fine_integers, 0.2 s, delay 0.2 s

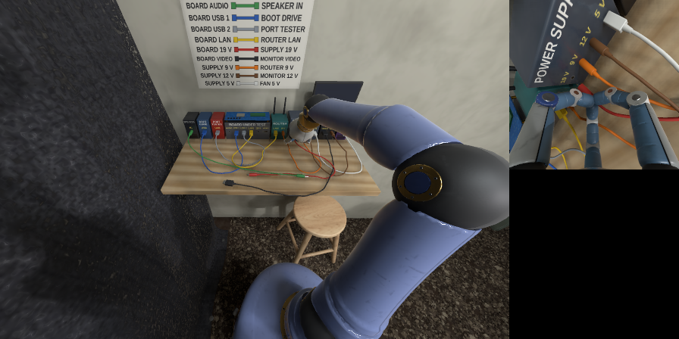R 622 -16 40, 61 2 -79, -79 -3 -61, 0, tips 0 -8 131, 8 2 134, -8 1 135. Base. Head 0 44. Camera 22 151 440, 72 0 -69, 0 -100 0
62173,-1581,3995,-18752,18023,-6221,40,0,-838,13139,778,192,13440,-810,129,13463,0,0,0,-10,7667

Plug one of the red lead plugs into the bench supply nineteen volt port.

63027,-1486,4142,-18673,18408,-6283,0,0,-319,12796,-621,-390,12401,681,-360,12334,3,2,2,-13,7667
